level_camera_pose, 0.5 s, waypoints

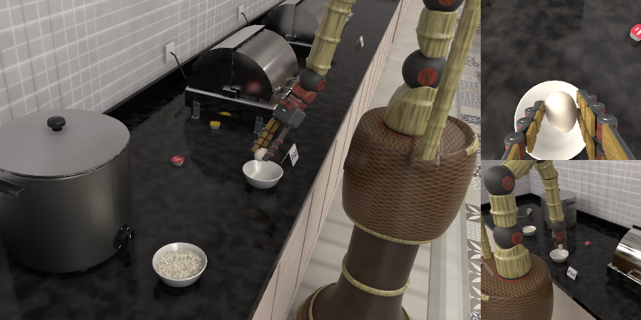R 133 767 1343, -49 83 -26, -47 -1 88, 44. Camera 887, 4 51 86, 100 -7 0
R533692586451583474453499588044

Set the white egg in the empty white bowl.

R535697582453583472449500586036
